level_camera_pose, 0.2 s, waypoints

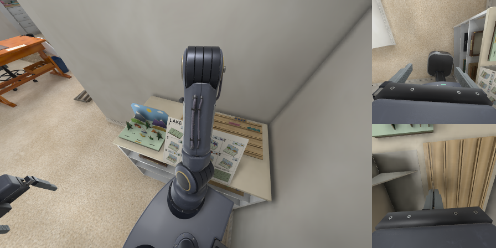R 55 609 503, 0 100 0, 33 0 94, 2. L -460 436 35, 0 100 0, 53 0 85, 110. Base. Head -58 52. Camera 1589, 0 79 62, 100 0 0
R514652376500600500533500594002 L385609259500600500553500585110 B500500500 E500500

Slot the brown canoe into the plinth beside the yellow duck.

R501650379500600500534500594000
